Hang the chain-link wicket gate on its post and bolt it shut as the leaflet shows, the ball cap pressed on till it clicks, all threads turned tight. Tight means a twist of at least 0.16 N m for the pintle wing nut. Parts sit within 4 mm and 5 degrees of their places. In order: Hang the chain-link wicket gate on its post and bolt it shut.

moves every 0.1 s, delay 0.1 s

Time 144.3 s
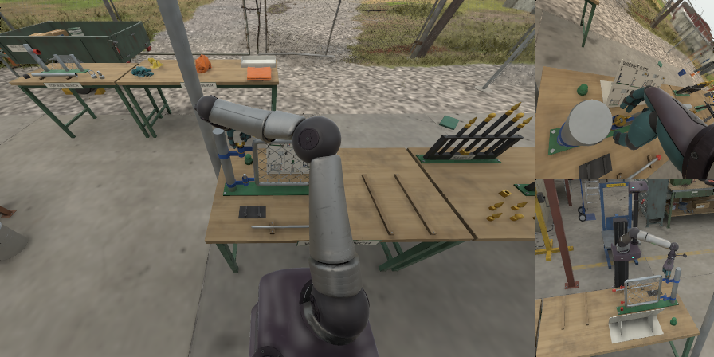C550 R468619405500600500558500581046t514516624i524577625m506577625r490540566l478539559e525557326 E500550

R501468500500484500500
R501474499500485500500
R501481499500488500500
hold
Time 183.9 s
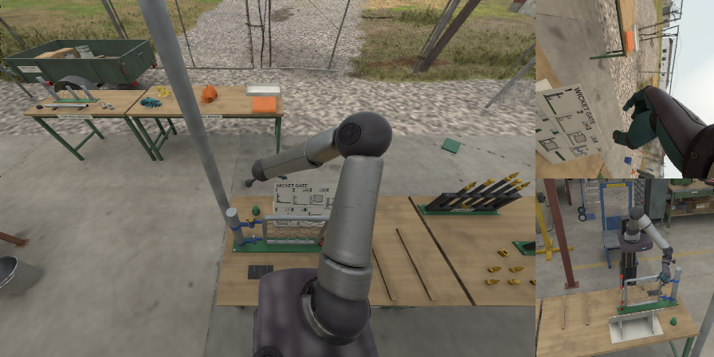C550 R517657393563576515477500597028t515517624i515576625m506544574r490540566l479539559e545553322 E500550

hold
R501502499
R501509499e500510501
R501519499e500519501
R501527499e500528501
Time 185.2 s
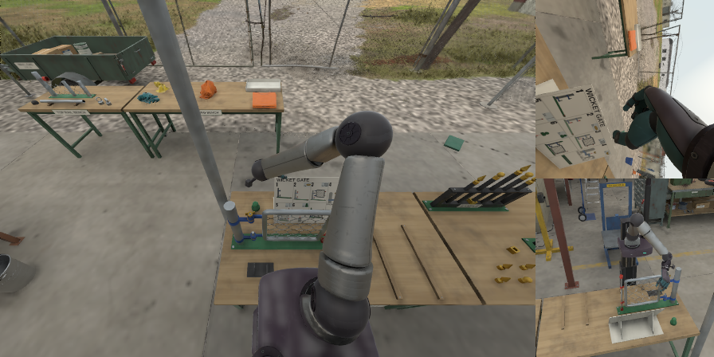C550 R517657393563576515477500597028t515517624i515576625m506544574r490540566l479539559e545553322 E500550

Rt500499501i500502501m500500502
Rt499492502i502511502m499502516
Rt500481501i504521500m498515536
Rt500476498i506521498m499547545
Rt500480497i506517497m501558531
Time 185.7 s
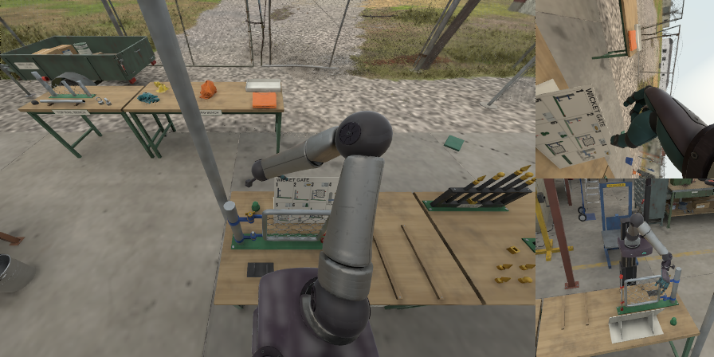C550 R517657393563576515477500597064t515499625i519596626m504561613r490540566l479539559e545553322 E500550

Ri505510498m502541513
Rm501521501
Ri501501500
hold
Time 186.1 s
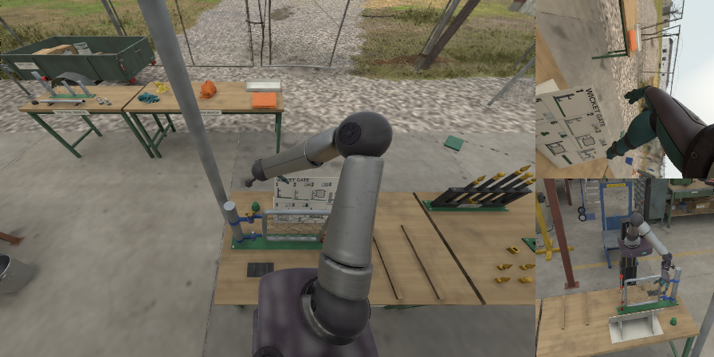C550 R517657393563576515477500597096t515488623i524606624m506605626r490540566l479539559e545553322 E500550

R500499498t500511501i500490501m500493499
R495498498t500516502i500488502m500488500
R487496496500499502500t500514501i500487500m500488500
R475494494499496504500t500511500i500489500m500488500
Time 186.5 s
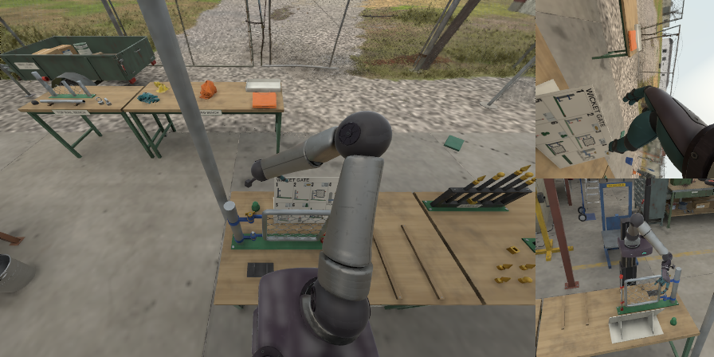C550 R516657393563576515476500597077t515502625i524594626m506595625r490540566l479539559e545553322 E500550

R465495491498493507500t500510500i500490500m500488500
R458502490497490510500t500505500i500498500m500497500
R458514490496487512500t501518498i500492499m500492499r500501498l500500498
R465531493495486514500t500502500i500496500m500496500r500501500l500500501e508517516
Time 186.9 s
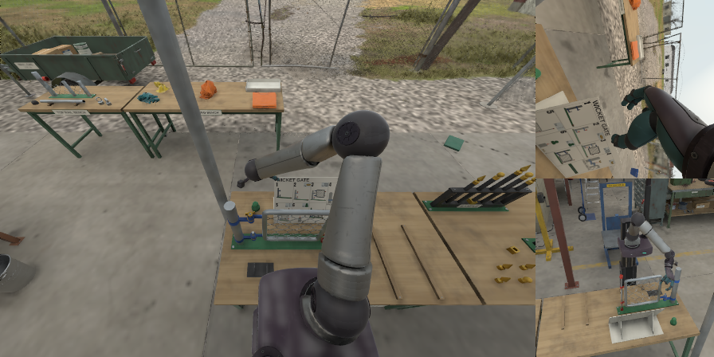C550 R503657390554582518468500595056t515514624i524584625m506585625r490540566l479539559e543553323 E500550

R473546498494484515500t500502500i500498500m500497500l500500501e514527524
R482558502493484515500t500494500i500501500r500500501e520537529
R486564506492484515500t500497500i500499500e523545532
R488567508491484515500i500499500e525552532
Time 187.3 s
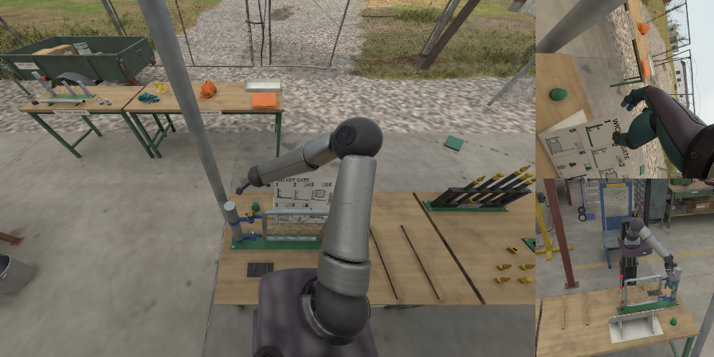C550 R495674391538590520452501588053t515513624i524582625m506582625r490541566l479539560e548563331 E500550

R489567511491484515500
R489568512490483515500
R488568513490483514500
R487568513490484513500e507561523
